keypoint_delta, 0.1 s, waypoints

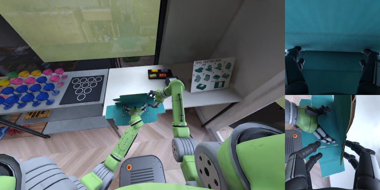R 64 602 419, -49 84 22, 2 -24 97, 61, tips 18 -38 146, 18 39 147, -18 36 147, -18 -38 146. L -61 719 436, -9 57 82, -99 1 -11, 126, tips 16 87 138, 18 -86 139, -18 -85 139, -18 85 139. Base. Head -7 52. Camera 1501, 0 78 62, 100 0 0

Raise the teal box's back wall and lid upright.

R504514477531512500497505485t500500500i500499500m500499499r500500500 L498510499498501498499506498t503500500i500502500m500500501r500500501 B500500500 E500500
